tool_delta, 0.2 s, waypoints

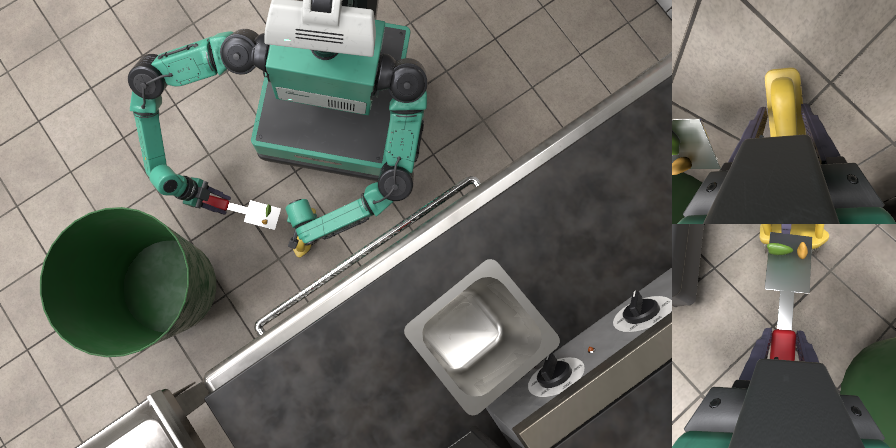R -351 1717 296, 55 82 -15, -26 0 -96, 35. L -106 1769 242, 0 100 0, 98 0 -20, 50. Camera 1817, 0 99 14, 100 0 0

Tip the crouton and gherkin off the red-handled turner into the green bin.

R503500496500500500490 L500500496500501499501
